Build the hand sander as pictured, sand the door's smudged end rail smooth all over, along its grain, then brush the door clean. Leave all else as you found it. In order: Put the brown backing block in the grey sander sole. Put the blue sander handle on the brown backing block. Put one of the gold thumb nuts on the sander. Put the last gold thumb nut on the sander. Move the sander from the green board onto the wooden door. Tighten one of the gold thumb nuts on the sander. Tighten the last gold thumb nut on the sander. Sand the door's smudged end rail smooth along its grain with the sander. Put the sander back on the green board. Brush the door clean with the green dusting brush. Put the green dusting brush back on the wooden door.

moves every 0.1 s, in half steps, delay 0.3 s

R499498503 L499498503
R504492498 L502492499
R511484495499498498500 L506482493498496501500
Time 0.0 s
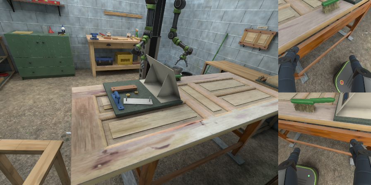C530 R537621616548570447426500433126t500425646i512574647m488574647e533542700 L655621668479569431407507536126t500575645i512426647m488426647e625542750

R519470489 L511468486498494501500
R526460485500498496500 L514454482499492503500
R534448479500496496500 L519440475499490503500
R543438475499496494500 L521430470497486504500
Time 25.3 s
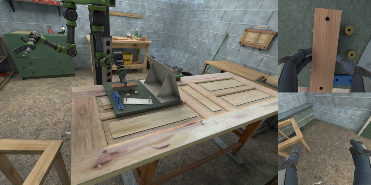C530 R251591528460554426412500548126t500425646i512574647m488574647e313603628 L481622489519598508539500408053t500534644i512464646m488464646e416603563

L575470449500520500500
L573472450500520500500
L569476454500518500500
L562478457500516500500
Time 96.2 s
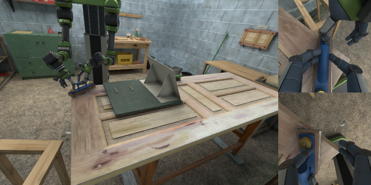C530 R378628469506598516406500535067t500460645i512545647m488545647e339585549 L396619478469578445414502552019t500518644i512483645m488481646e435601581

R466500476t500503500
R461500492t500505500
R459498506
R465500523
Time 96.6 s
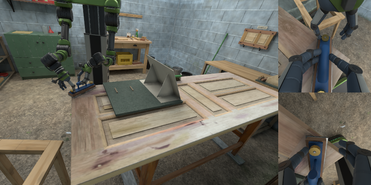C530 R378628461506598516406500535079t500449645i512545647m488545647e340579542 L396619478468578446415502552019t500518644i512484645m488481646e435601581

R475500536t500504501
R491502546
R511502550t500504500
R529502542
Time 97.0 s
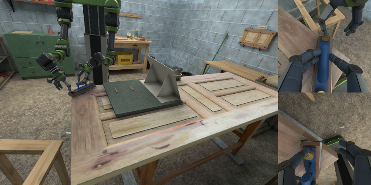C530 R371628460506599516407501536076t500451645i512545647m488545647e337580543 L396619478468578446415502552019t500518644i512484645m488481646e435601581

R540502528t500498500
R545502510t500496500
R547502496t500493500
R542502478t500490500
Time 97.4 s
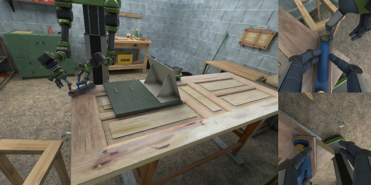C530 R371628468506599515407500536069t500459645i512545647m488545647e336585549 L396619478469578445414502552019t500518644i512483645m488481646e435601581

R535502461t500487500 L502522504504500500500
R525500455t500487500
R514498460t500493500
R509498478t500498500
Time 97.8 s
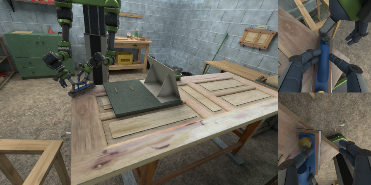C530 R378628469506598516406500535066t500461645i512545647m488545647e339585549 L396619478469578445414502552019t500518644i512483645m488480646e435601581

Rt500503500
Rt500505500
hold
hold
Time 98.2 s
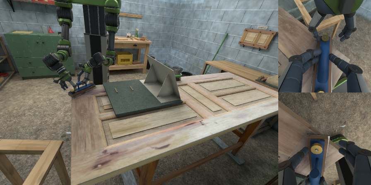C530 R381628462506598516406500535079t500449645i512545647m488545647e341579543 L396619478468578445414502552019t500518644i512484645m488481646e435601582

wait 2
R501500506
R498500510
R489500501
R480500485
R469500477
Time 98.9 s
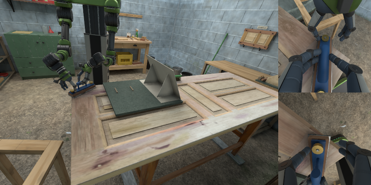C530 R381628462506599516407500536074t500454645i512545647m488545647e341580543 L396619478468578445414502552019t500518644i512484645m488481646e435601582

R462500480
R457500494
R457500507t500502500
R465502523
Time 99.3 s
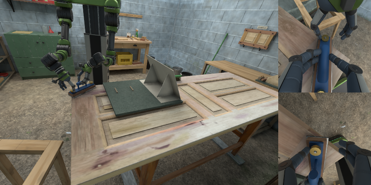C530 R379628461506599516407500536075t500453645i512545647m488545647e340579542 L396619478468578445414502552019t500518644i512484645m488481646e435601581

R475502536t500504500
R490502545t500504500
R509502551t500504500
R527502543
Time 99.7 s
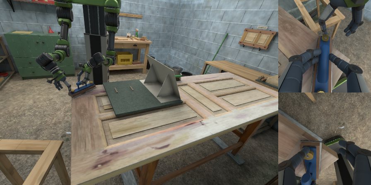C530 R372628460507599515407501536076t500452645i512545647m488545647e337580543 L396619478468578445414502552019t500518644i512484645m488481646e435601582

R539502530t500499501
R545502512t500496501
R547502496
R542502476t500491500
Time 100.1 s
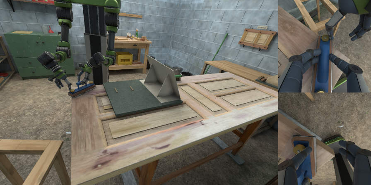C530 R371628468506599515407500536069t500458645i512545647m488545647e336585549 L396619478469578445414502552019t500518644i512483645m488480646e435601582

R530500461t500488500
R514500451t500487500
R494500450t500491499
R478500462t500497499
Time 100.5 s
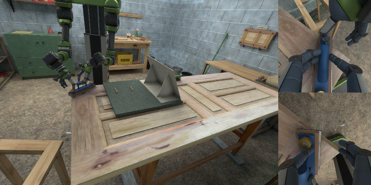C530 R378628469506598516406500535066t500462646i512545647m488545647e339585549 L396619478469577445414502552019t500518644i512483645m488480646e435601581

R466498476t500502500
R461498492t500505500
R459500506
R465502523t500504500
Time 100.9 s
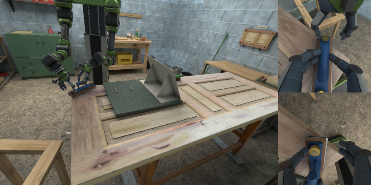C530 R378629461506598516406500535079t500448645i512545647m488545647e340579542 L396619478468578445414502552019t500518644i512484645m488481646e435601581

R475502536t500505500
R490502545
R511502550t500505501
R527502543
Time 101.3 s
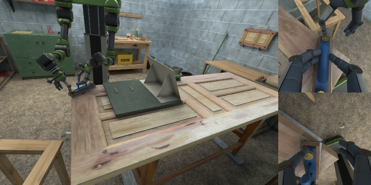C530 R372628460506599516407500536077t500451645i512545647m488545647e337580543 L396619478468578445414502552019t500518644i512484645m488481646e435601582

R539500530t500499501
R541502521t500496500
R540502514t500494500
R543502497t500492500
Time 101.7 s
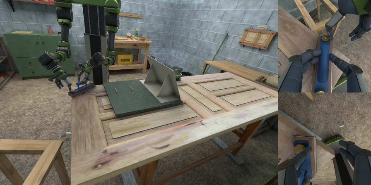C530 R371628468506599515407500536069t500459646i512545647m488545647e336585549 L396619478469578445414502552019t500518644i512483645m488480646e435601582

R544500477t500492500
R535500457t500494499
R518500449t500498500
R505500460t500501500
